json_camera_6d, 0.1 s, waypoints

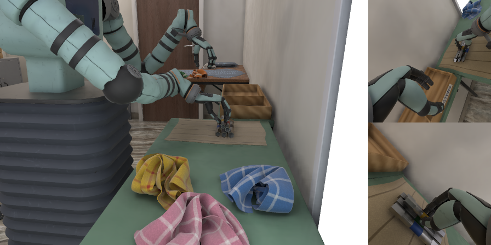R 126 -9 916, 41 89 21, 90 -35 -25, 6, tips 12 29 105, 17 47 106, 4 49 105. L 78 -231 1115, 1 96 29, -83 -15 54, 39, tips 13 -13 104, 18 -66 105, 4 -65 105. Base. Camera 297, -1 -96 -29
{"right": {"position": [0.126, -0.009, 0.916], "rotation": [0.153, -0.292, 0.944, 0.901, -0.352, -0.255], "gripper": 0.006, "thumb": [0.012, 0.029, 0.105], "index": [0.017, 0.047, 0.106], "middle": [0.004, 0.049, 0.105]}, "left": {"position": [0.078, -0.231, 1.115], "rotation": [-0.556, 0.244, -0.794, -0.831, -0.151, 0.536], "gripper": 0.039, "thumb": [0.013, -0.013, 0.104], "index": [0.018, -0.066, 0.105], "middle": [0.004, -0.065, 0.105]}, "base": [0.000, 0.000, 0.000]}

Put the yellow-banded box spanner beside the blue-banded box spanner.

{"right": {"position": [0.126, -0.009, 0.916], "rotation": [0.153, -0.291, 0.944, 0.901, -0.352, -0.255], "gripper": 0.000, "thumb": [0.014, 0.048, 0.098], "index": [0.017, 0.035, 0.101], "middle": [0.004, 0.043, 0.102]}, "left": {"position": [0.078, -0.231, 1.115], "rotation": [-0.555, 0.246, -0.794, -0.832, -0.153, 0.534], "gripper": 0.039, "thumb": [0.013, -0.014, 0.104], "index": [0.018, -0.065, 0.105], "middle": [0.004, -0.065, 0.105]}, "base": [0.000, 0.000, 0.000]}
